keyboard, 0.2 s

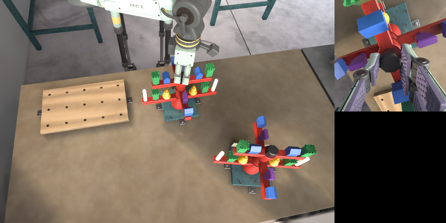R 62 583 430, 0 100 0, -18 0 -98, 28. Camera 776, 2 89 46, 100 -2 0

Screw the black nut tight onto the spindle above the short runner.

> z15
